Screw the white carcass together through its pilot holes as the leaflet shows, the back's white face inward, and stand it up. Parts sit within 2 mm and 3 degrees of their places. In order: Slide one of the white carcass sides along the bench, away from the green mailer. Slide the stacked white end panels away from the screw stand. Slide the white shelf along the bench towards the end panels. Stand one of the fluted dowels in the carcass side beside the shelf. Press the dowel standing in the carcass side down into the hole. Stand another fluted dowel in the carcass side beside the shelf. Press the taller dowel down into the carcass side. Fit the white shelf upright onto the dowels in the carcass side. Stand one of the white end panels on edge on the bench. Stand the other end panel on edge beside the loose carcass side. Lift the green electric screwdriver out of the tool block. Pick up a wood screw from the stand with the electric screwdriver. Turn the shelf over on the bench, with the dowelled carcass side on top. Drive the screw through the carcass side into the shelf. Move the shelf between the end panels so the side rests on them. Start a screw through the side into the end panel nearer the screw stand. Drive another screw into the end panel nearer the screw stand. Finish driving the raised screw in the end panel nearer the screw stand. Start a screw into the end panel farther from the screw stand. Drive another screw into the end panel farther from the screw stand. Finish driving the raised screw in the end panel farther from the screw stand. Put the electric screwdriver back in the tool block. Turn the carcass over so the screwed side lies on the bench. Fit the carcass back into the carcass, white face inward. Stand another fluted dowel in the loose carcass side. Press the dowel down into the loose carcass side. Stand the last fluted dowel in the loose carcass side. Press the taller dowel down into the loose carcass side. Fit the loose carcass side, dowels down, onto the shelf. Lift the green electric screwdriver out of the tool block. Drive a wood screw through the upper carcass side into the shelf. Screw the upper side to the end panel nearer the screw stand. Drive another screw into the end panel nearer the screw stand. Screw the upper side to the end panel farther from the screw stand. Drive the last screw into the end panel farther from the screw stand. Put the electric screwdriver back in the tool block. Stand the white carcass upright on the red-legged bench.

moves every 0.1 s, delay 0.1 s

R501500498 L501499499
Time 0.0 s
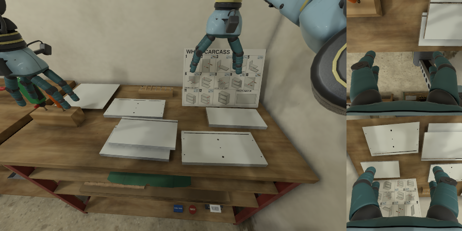C541 R534536350500600500400500510112t519434631i519566631m481566631r481434631e555514284 L414552331500600500600500491111t519566631i519434631m481434631r481566631e387524264 E505541

B501503505
B503512519
B505524538
B506534554
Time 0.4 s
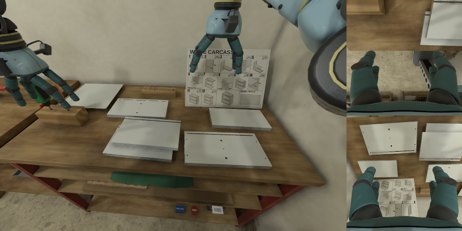C541 R534537351499600500400499510112t519434631i519566631m481566631r481434631e554514283 L413552331500600500600500491111t519566631i519434631m481434631r481566631e387524265 E505541

B507540563
B507541564
B507537558
B505528545
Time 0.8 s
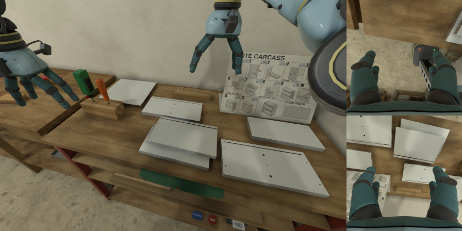C541 R534537350501600500400501510112t519434631i519566631m481566631r481434631e558514282 L414553331501600500600499491111t519566631i519434631m481434631r481566631e391524265 E505541

B503516527
hold
hold
hold
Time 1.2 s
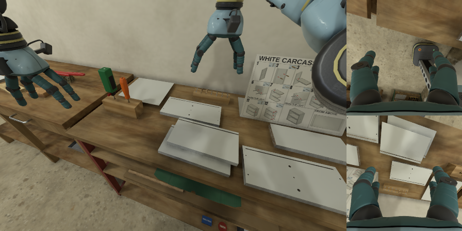C541 R535536350500600500400500510112t519434631i519566631m481566631r481434631e556514284 L415552331501600500600499490111t519566631i519434631m481434631r481566631e388524264 E505541

hold
hold
hold
hold
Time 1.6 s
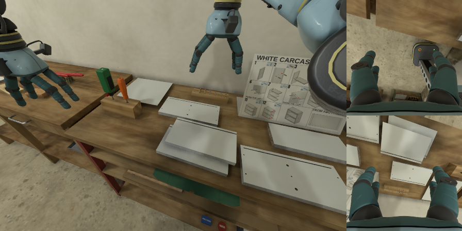C541 R534536350500600500400500510112t519434631i519566631m481566631r481434631e554514284 L414553331501600500600499491111t519566631i519434631m481434631r481566631e388524264 E505541

hold
hold
hold
hold
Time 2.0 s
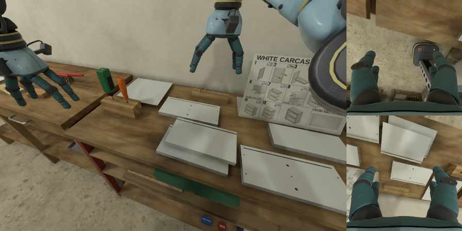C541 R534536351500600500400500510112t519434631i519566631m481566631r481434631e554514284 L414552331500600500600500490111t519566631i519434631m481434631r481566631e387524264 E505541

E493501
E471504
E439508
E405513
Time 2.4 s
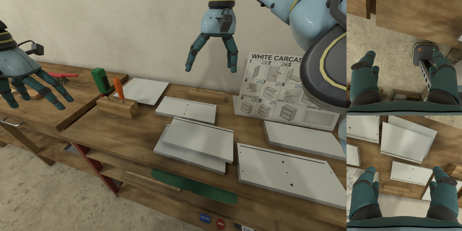C541 R527536352500600500400500504112t519434631i519566631m481566631r481434631e551514287 L409552326500600500600500496111t519566631i519434631m481434631r481566631e386524258 E502541

E384516
E379516
E395514
E427510
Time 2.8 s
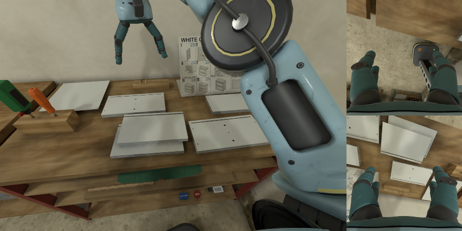C545 R472535352500600500408500460112t519434631i519566631m481566631r481434631e522513303 L376551276500600500592500540111t519566631i519434631m481434631r481566631e386523204 E476545

hold
hold
hold
hold
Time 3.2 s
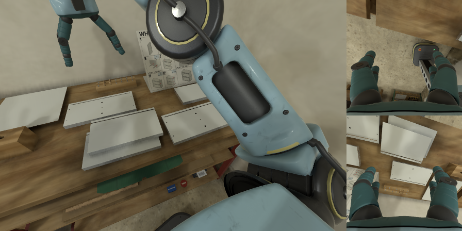C546 R450535344500600500418500443112t519434631i519566631m481566631r481434631e508512306 L370551252500600500582500557111t519566631i519434631m481434631r481566631e393522183 E465546

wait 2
R507498492500495500500
R512495483500489500500e527480503
R518491471499480500500e540471503
R524488461499473500500e546470501
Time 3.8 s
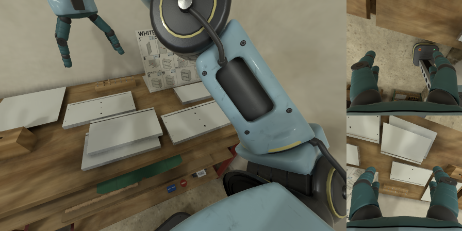C546 R450534342501600500420500440112t519434631i519566631m481566631r481434631e511509306 L370551251500600500582500557111t519566631i519434631m481434631r481566631e394522183 E465546

R528486456499465500500e547473499
R531486455498459500500e545478499
R532487457498455500500
R532488461498452500500
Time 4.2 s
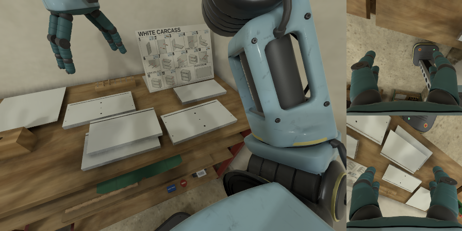C546 R457531330501600500444500417112t519434631i519566631m481566631r481434631e526500306 L370551251500600500582500557111t519566631i519434631m481434631r481566631e393522183 E465546

R532490466498451501500
R532491470498451501500
R532493475498451500500e530499505
R531495479498451500500e528501506
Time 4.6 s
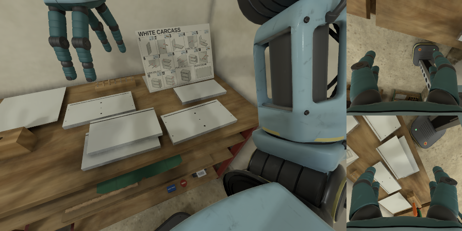C546 R466528319500600499492499400112t519434631i519566631m481566631r481434631e538497308 L370551251500600500582500557111t519566631i519434631m481434631r481566631e393522183 E465546

R531498484498451500500e526504508
R530500488498451501500e525508512
R530503493498451501500e525511515
R530505496499451501500
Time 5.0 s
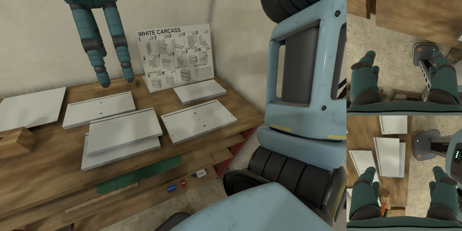C546 R476527313501600498544497410112t519434631i519566631m481566631r481434631e547498310 L370551251500600500582500557111t519566631i519434631m481434631r481566631e393522183 E465546

R530508500499451501500
R530510503499451501500
R529513506499451501500
R528516509499451501500
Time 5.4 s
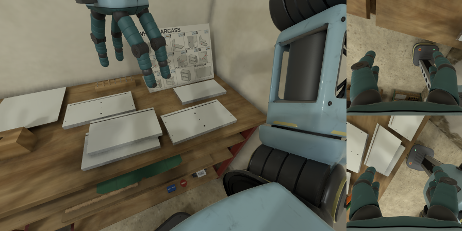C546 R484529312501600497583498445112t519434631i519566631m481566631r481434631e555503315 L370551251500600500582500557111t519566631i519434631m481434631r481566631e393522183 E465546

R528519512499451501500e523524517
R528521515499451501500e524525515
R528524517500451501500
R528527518500451502500
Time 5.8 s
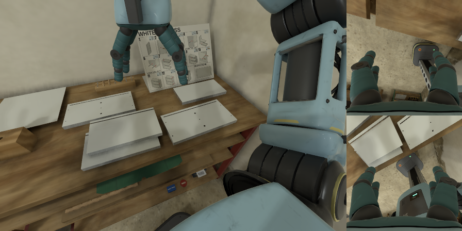C546 R493534316501600497600499494112t519434631i519566631m481566631r481434631e562510321 L370551251500600500582500557111t519566631i519434631m481434631r481566631e393522183 E465546

R528531521500452502500
R528534523500452501500
R528537524500451501500
R527541525500451501500e528534505
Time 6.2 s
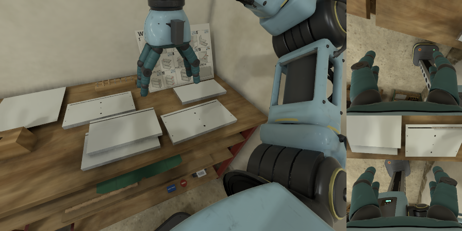C546 R501543322501600497589501545112t519434631i519566631m481566631r481434631e570520325 L370551251500600500582500557111t519566631i519434631m481434631r481566631e393522183 E465546

R527544526500451501500e529534502
R526548527501451501500e530534499
R526551527501451501500e529535497
R526554527501452502500e529534493
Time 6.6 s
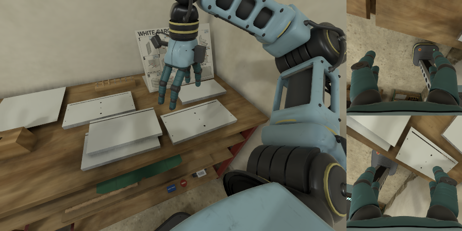C546 R509557330501600497554502584112t519434631i519566631m481566631r481434631e579531326 L370551251500600500582500557111t519566631i519434631m481434631r481566631e393522183 E465546

R525555526501454501500
R524555525501456501500
R521552522501460501500
R519548519501465501500
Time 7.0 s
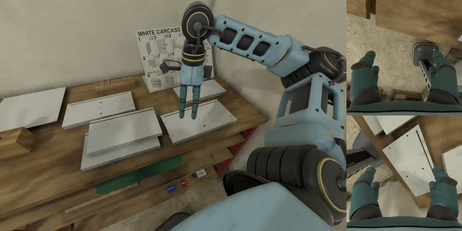C546 R517574339500600498507502600112t519434631i519566631m481566631r481434631e588541324 L370551251500600500582500557111t519566631i519434631m481434631r481566631e393522183 E465546

R516541515501471501500
R513534512502476500500
R510525509502482500500
R507518506501487500500
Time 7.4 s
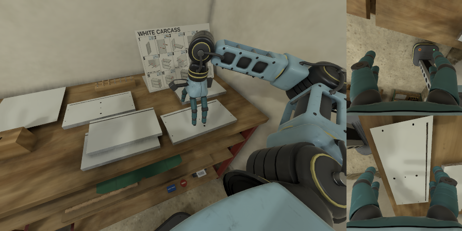C546 R522588344500600499473501596112t519434631i519566631m481566631r481434631e593547321 L370550251500600500582500557111t519566631i519434631m481434631r481566631e393522183 E465546

R504511503
hold
R501502500
hold
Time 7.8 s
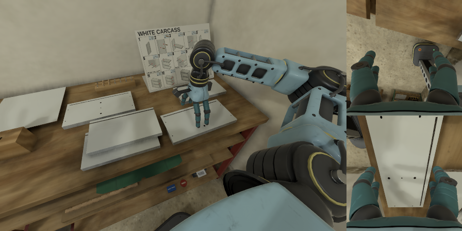C546 R524593346500600500462500593112t519434631i519566631m481566631r481434631e595549320 L370550251500600500582500557111t519566631i519434631m481434631r481566631e393522183 E465546

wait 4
R501499499
hold
hold
Rt500498499i500502499m500502499r500498499
R500499499t500491496i500510496m500510496r500490496
Rt500481489i500520489m500519489r500481489
Rt500476484i500525484m500525484r500475484
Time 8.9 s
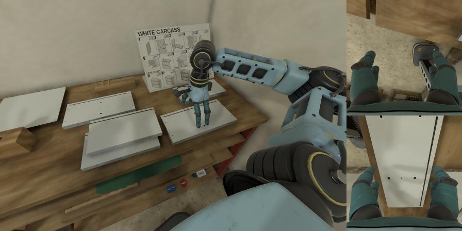C546 R524593346500600500462500593112t519432630i519568630m481568630r481432630e595549320 L370550251500600500582500557111t519566631i519434631m481434631r481566631e393522183 E465546

Rt500480486i500521485m500521485r500479485
hold
hold
Rt500499499
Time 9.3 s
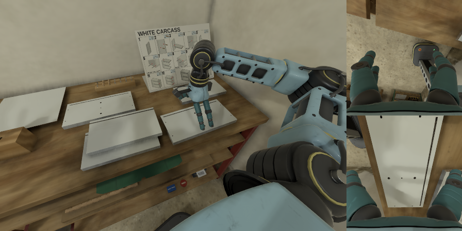C546 R524593346500600500462500593112t519407614i519592615m481592615r481408615e595549320 L370550251500600500582500557111t519566631i519434631m481434631r481566631e393522183 E465546

hold
R501502499t500502501i500497502m500497502r500503502
R501507499t500506505i500490508m500491508r500509508
R500514499t500503502i500496503m500496503r500504503
R500520500500499500500t500507506i500488509m500488509r500512509
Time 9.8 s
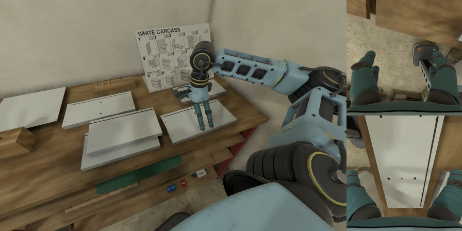C546 R524594346500600500462500593112t519409616i519589617m481590617r481410617e595549320 L370550251500600500582500557111t519566631i519434631m481434631r481566631e393522183 E465546

R500524500t500498498i500504496m500503496r500497496
R500526500i500505496
R500525500i500507494m500507494r500493494
R500522499
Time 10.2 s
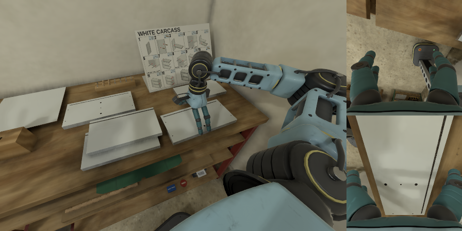C546 R523601346500600500461500592112t519409615i519590616m481589617r481411617e595550320 L370550251500600500582500557111t519566631i519434631m481434631r481566631e393522183 E465546

R500519499
R501515499
R501510499
hold
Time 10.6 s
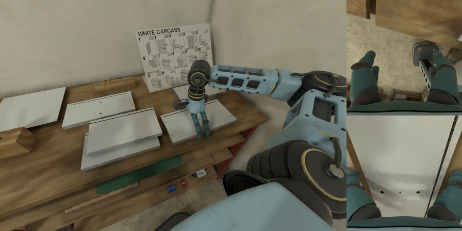C546 R523607346500600500461500592112t519409615i519592615m481592615r481408615e595551320 L370550251500600500582500557111t519566631i519434631m481434631r481566631e393522183 E465546

R500502499
hold
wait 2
Rt500506504i500494504m500494504r500506504
hold
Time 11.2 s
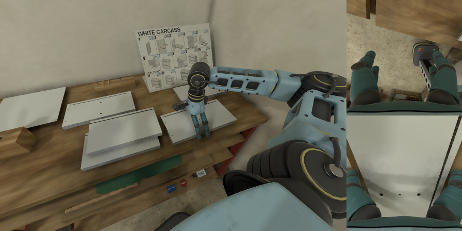C546 R523608346500600500461500592112t519409615i519592615m481592615r481408615e595552320 L370550251500600500582500557111t519566631i519434631m481434631r481566631e393522183 E465546

Rt500506504i500494504m500494504r500506504
Rt500505503i500494503m500494503r500506503
Rt500505503i500499500m500498501r500506503
Rt500500499r500501500
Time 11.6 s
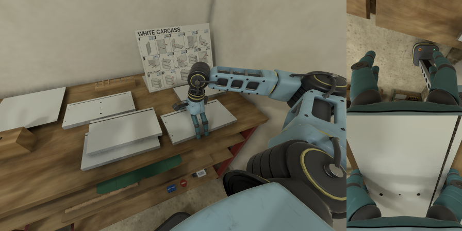C546 R523608346500600500461500592112t519415620i519585619m481585619r481415619e595552320 L370550251500600500582500557111t519566631i519434631m481434631r481566631e393522183 E465546

Rt500504503i500494504m500494504r500506504
Ri500493505m500493505
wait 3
R497501496500501500500
R492501492
R485501488500502500500
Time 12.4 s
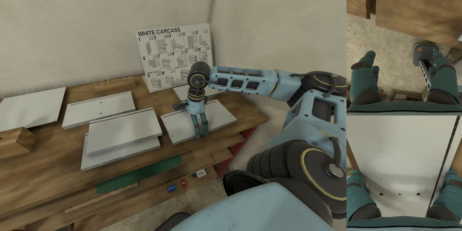C546 R523608346500600500462500592112t518416620i519585620m481585620r481416620e595552320 L370550251500600500582500557111t519566631i519434631m481434631r481566631e393522183 E465546

R480501484500503500500
R475502481
R472502480500503500500
R470502481
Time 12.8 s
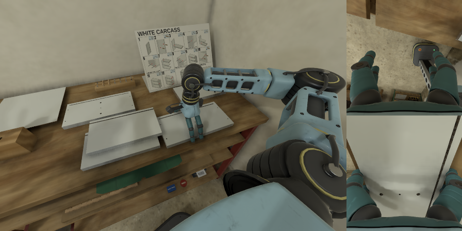C546 R517608342500600500464500593112t518416620i519585620m481585620r481416620e592551322 L370550251500600500582500557111t519566631i519434631m481434631r481566631e393522183 E465546

R469502481e475492517
R468502482
R467502482
R467502482
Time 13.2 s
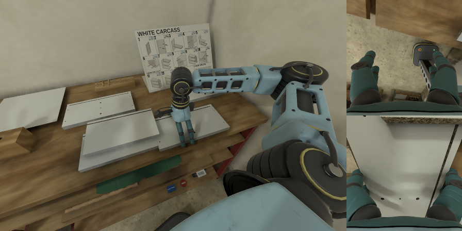C546 R508608337500600500466500594112t518416620i519585620m481585620r481416620e584549327 L370550251500600500582500557111t519566631i519434631m481434631r481566631e393522183 E465546

R467502482
R467502482
R467502482
R467502482
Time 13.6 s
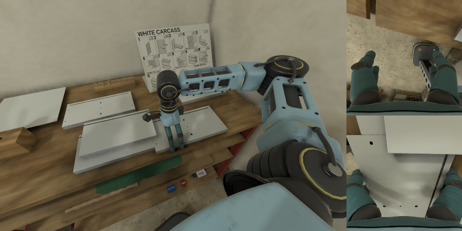C546 R498608332500600500466500594112t518416620i519585620m481585620r481416620e575547332 L370551251500600500582500557111t519566631i519434631m481434631r481566631e393522183 E465546

R468502482
R469502483e465493508
R470502484e467495507
R474502486e470495505
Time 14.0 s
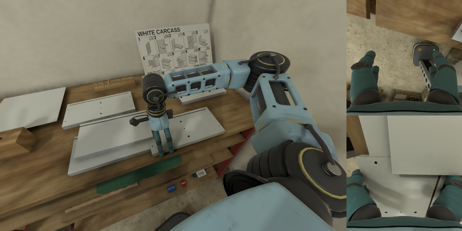C546 R488608328500600500466500594112t518416620i519585620m481585620r481416620e565546335 L370550251500600500582500557111t519566631i519434631m481434631r481566631e393522183 E465546

R479502489
R491502494
R505502499
R519502505
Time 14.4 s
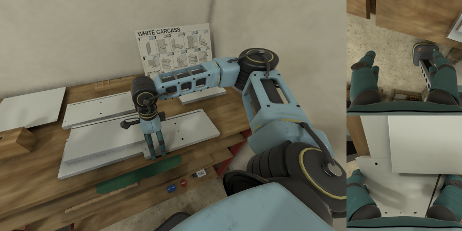C546 R483608325500600500466500594112t518416620i519585620m481585620r481416620e558544337 L370550251500600500582500557111t519566631i519434631m481434631r481566631e393522183 E465546

R532502510
R543502514
R552502517
R556502519
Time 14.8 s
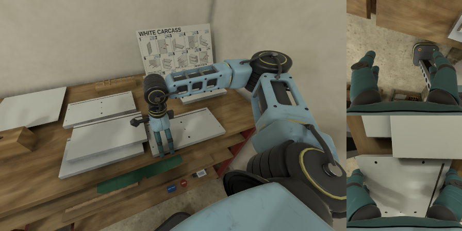C546 R492608328500600500465500594112t519416620i519585620m481585620r481416620e567545336 L370551251500600500582499557111t519566631i519434631m481434631r481566631e394522183 E465546

R558502520
R559502520500500499500
R559502520
R560502520m500494503
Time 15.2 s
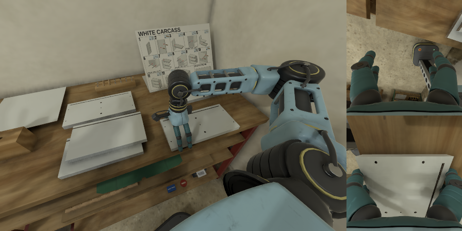C546 R509608334499600500465500594112t519416620i519585620m481585620r481416620e583549329 L370551251500600500582499557111t519566631i519434631m481434631r481566631e393522183 E465546

R560502520
R560502520
R560502520
R560502520500500499500
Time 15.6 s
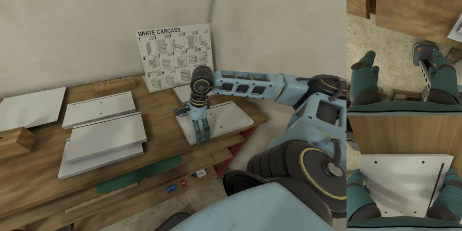C546 R526608340499600500465500594112t519416620i519585620m481584620r481416620e598553317 L370551251500600500582500557111t519566631i519434631m481434631r481566631e393522183 E465546

R559502520
R557502519e521514465
R554502518e518512469
R548503516
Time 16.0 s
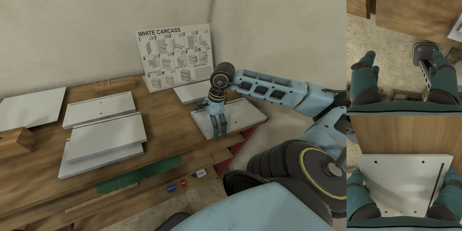C546 R543608346500600500465500594112t519416620i519585620m481584620r481416620e607556305 L370551251500600500582500557111t519566631i519434631m481434631r481566631e393522183 E465546

R543502514
R536502512
R531503510
R524503508
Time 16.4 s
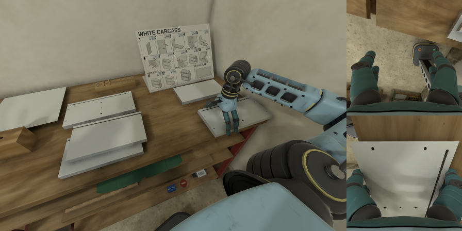C546 R556608351500600500465500594112t519416620i519585620m481584620r481416620e611559298 L370551251500600500582500557111t519566631i519434631m481434631r481566631e393522184 E465546

R519503506
R513503503500500500500
Rt500504502i500494503m500496503
hold
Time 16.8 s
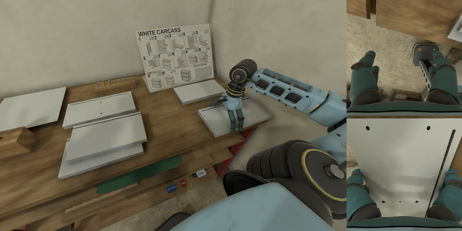C546 R560608352500600500464500593112t519416620i519585620m481584620r481416620e612559296 L370551251500600500582500557111t519566631i519434631m481434631r481566631e393522184 E465546

R504503501
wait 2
R504503502t500502502i500497502m500497502r500503502
R505504502t500501500i500501500m500500499r500501500
Rt500498498i500503498m500503498r500497498
